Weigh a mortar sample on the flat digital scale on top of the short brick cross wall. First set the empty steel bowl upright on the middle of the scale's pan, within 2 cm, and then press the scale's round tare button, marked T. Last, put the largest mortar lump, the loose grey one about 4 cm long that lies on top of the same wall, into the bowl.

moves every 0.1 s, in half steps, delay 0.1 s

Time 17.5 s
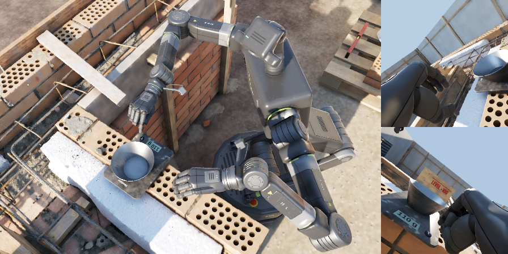C558 R445759410472574439468433433000t521544580i517547624m506543575r490540566l478539559e478746533 L487736345444583498583556503034t515477624i521429625m504429625r488429621l472426609e593752315

R506472516i500500501
R504488507
hold
hold
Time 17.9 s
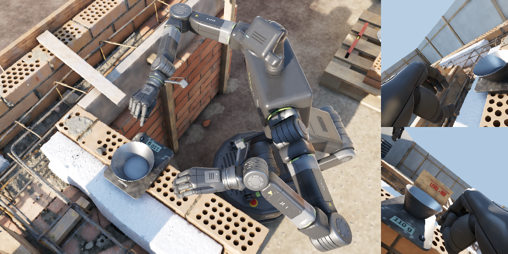C558 R446755413472574439468433433000t521544580i517547624m506543575r490540566l478539559e479741536 L487737345444583498583556503034t515477624i521429625m504429625r488429621l472426609e593752315

hold
Rt499500502i499504501
Rt499499515i498518504
Rt497483537i497538504
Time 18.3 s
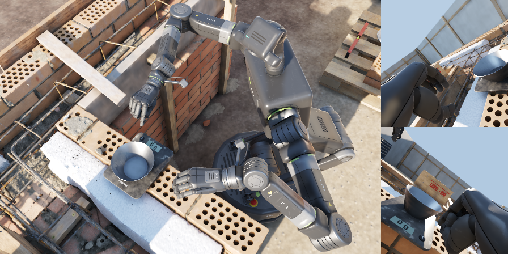C558 R446754413472574439468433433000t521544581i517548625m506543575r490540566l478539559e479741536 L487737345444583498583556503034t515477624i521429625m504429625r488429621l472426609e593752315

Rt495456541i498549500l501500500
Rt495446526i499543496
Rt497461508
Rt499481498
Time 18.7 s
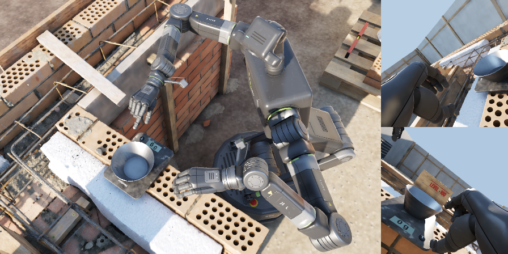C558 R446754413472574439468433433056t515499625i515597626m506543575r490540566l478539559e479741536 L487737345444583498583556503034t515477624i521429625m504429625r488429621l472426609e593752315

Rt500494499
Rt500497499i501502499
Rt500501500i501499500
R496496499501502496500t500511501i500494501
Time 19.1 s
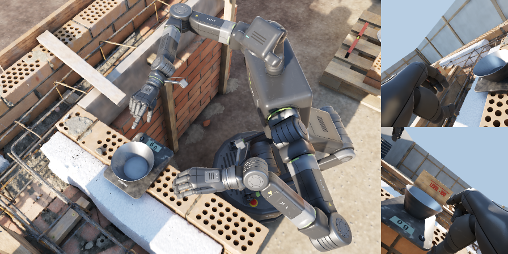C558 R446754413472574439468433433070t515488623i515603624m506543575r490540566l478539559e479741536 L487737345444583498583556503034t515477624i521429625m504429625r488429621l472426609e593752315

R485496494502506490500t500515501i500491501
R472496489504510483500t500514497i500491500
R463498485504512476500t500512491
R457498481505516470500t501513483i500499498
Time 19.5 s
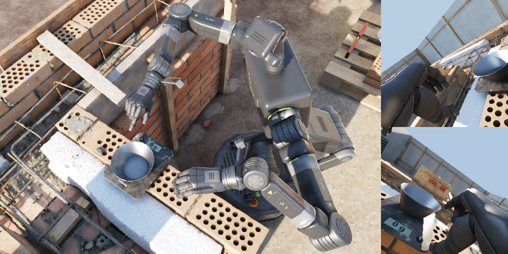C558 R442754411476578442460438433047t515504623i515590627m506543575r490540566l478539559e478738534 L487736345444583498583556503034t515477624i521429625m504429625r488429621l472426609e593752315

R453500481506518468500i500496490
R453502481506518468500t501511491i500491485
R451504482506516468500t500504497i501490483
R451506480506516468500t500504499i501490490
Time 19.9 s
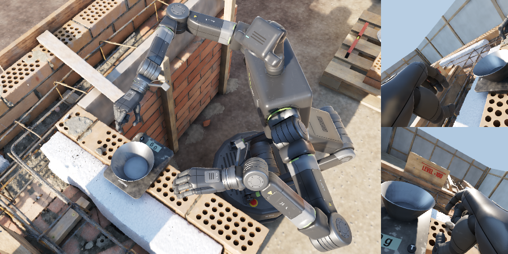C558 R433756407488584447439452437029t517518607i516581615m506543575r490540566l478539559e477731525 L487737345444583498583556503034t515477624i521429625m504429625r488429621l472426609e593752315

R451508480506518468500t500503499i500499501
R451512480506518468500t501512497i501492501m500500497r500501498l501500498
R451514482505518470500t500501500i500499498m500500499r500501500l501500500
R451518482505518470500i500500496
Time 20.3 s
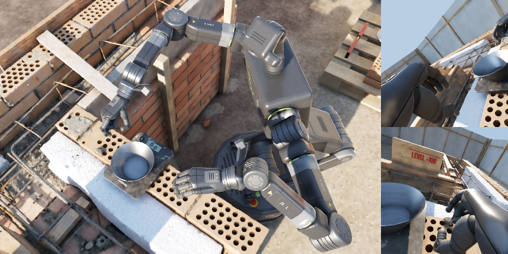C558 R423758403501587451423470444018t517526605i516573611m506543573r490540565l479539558e475730513 L487737345444583498583556503034t515477624i521429625m504429625r488429621l472426609e593752315

R451520480506518468500i500501498m500500502r500500501l500500501
R455520481507516471500t500501500i501493498m500500501
R461520484506514475500t500510497i502485495m500500497r500500497l500500498
R466516488505512481500t500502499i500498499m500501500r500499500l501500500
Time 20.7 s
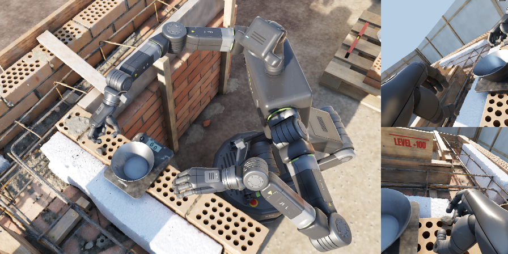C558 R414763398515588454413490452019t517523606i517570607m506543574r490541566l479539559e474732498 L487737345445583498583556503034t515477624i521429625m504429625r488429621l472426609e593752315

R473514491502510484500t500497501i499505502m500500501r500500501l500500501
R484508496500508490500
Rt500496501
hold
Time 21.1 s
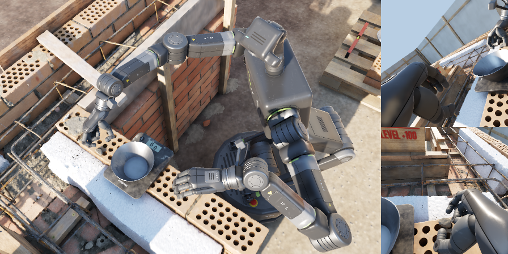C558 R409766396521586455409500457020t517523607i517572608m506543574r490540566l479539560e475735486 L487737345444583498583556503034t515477624i521429625m504429625r488429621l472426609e593752315

hold
R501496502500500500500
hold
hold
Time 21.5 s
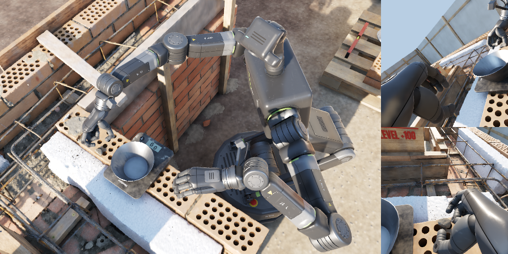C558 R409765397521586455409500458021t517522606i517572608m506543574r490540566l479539560e476735486 L487736345444583498583556502034t515477624i521429625m504429625r488429621l472426609e593752315

R501498502
hold
R496508499
R485522494
R481532491
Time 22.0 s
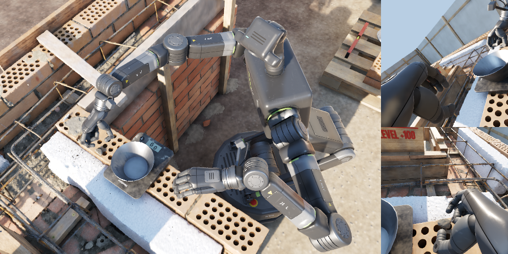C558 R408767396521586455409500458021t517522606i517572608m506543574r490540566l479539560e476735484 L487736345444583498583556503034t515477624i521429625m504429625r488429621l472426609e593752315

R483534494
R490530498
R496524501
R500522502
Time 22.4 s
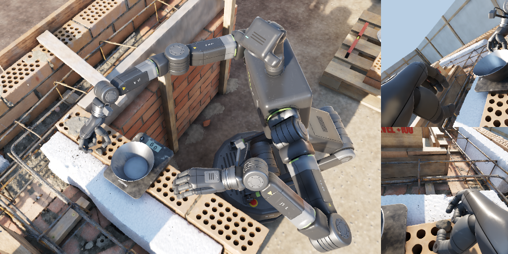C558 R405774394522586455409500458021t517522606i517572608m506543574r490540566l479539560e478739476 L487737344445583498583556503034t515477624i521429625m504429625r488429621l472426609e593752315

R501520502
R503514503
R503506503
hold
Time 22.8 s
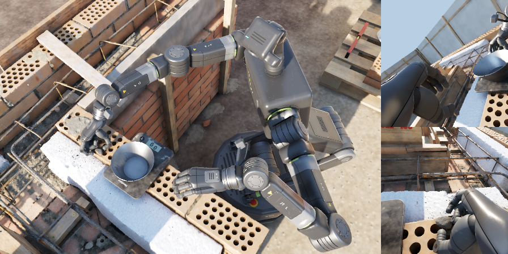C558 R405778394521586455409500458021t517522606i517572608m506543574r490540566l479539560e478742476 L487737345444583498583556502034t515477624i521429625m504429625r488429621l472426609e593752315

hold
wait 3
R505496505
hold
hold
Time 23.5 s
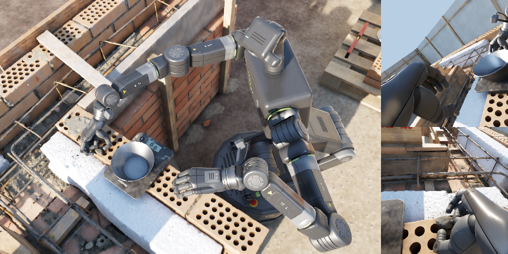C558 R405778394521586455409500458021t517522606i517572608m506543574r490540566l479539560e478742477 L487737345444583498583556503034t515477624i521429625m504429625r488429621l472426609e593752315

hold
R504498501i500499500
Rt501505500i501495500
hold
Rt500504500i500495500
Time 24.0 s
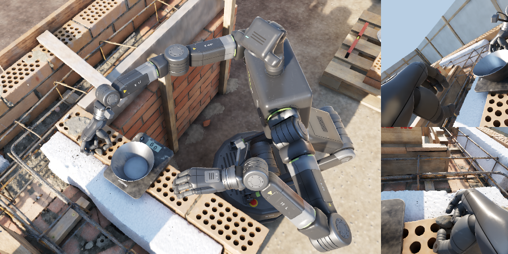C558 R405778395521586455409500458019t517522606i517571608m506543574r490540566l479539560e477742477 L487737345444583498583556503034t515477624i521429625m504429625r488429621l472426609e593752315

Rt500502500i500495500
Ri501495500
Rt500502500i501495500
Rt500503500i501495500
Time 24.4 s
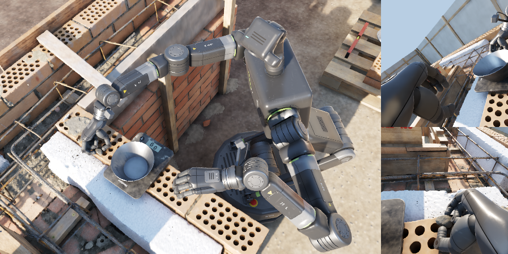C558 R405778395521586455409500458012t517527607i518564608m506543574r490540566l479539560e477742477 L487737345444583498583556503034t515477624i521429625m504429625r488429621l472426609e593752315

Rt500504500i500495500
Rt500501500i500499500
Rt500501499i500498498m500500499r500500499l500500499
Rt501504498i501495497m500500497r500500497l501500497
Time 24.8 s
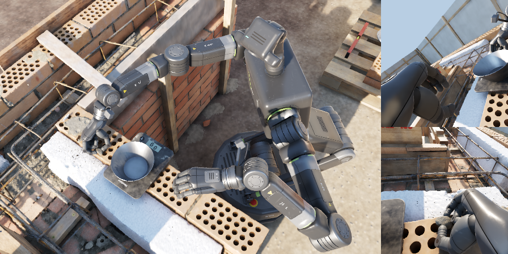C558 R405778395521586455409500458008t517529607i518561609m506543574r490540566l479539560e477742477 L487736345444583498583556503034t515477624i521429625m504429625r488429621l472426609e593752315

hold
R503494503t500506498i501494498m500500497r500500497
R503488503i501493498m500500497r500500497l501500497
R501482502i501493497m500500497
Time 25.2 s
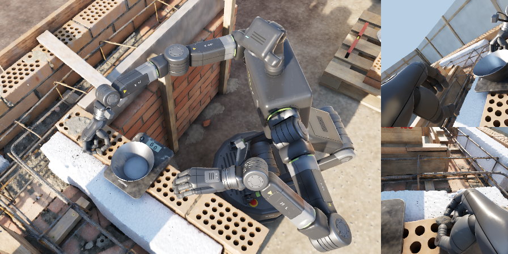C558 R405777395521586455409500458006t518531607i518560608m506543571r490540563l479539557e477742477 L487737345444583498583556503034t515477624i521429625m504429625r488429621l472426609e593752315

R503478503t500505497m500500497r500500497
R503474503m500500497r500500497l500500498
R501468504t500505497m500500497l500500498
R501472502m500500497r499501497l500501498
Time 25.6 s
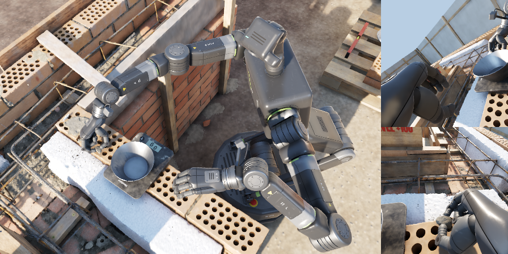C558 R405773395521586455409500458006t518531607i518560608m506543567r491540559l479539554e478740477 L487737345444583498583556503034t515477624i521429625m504429625r488429621l472426609e593752315

R503484503
Rm500501498l500501499
hold
Rm500501498r500501499l500501499
R506492501501500502500
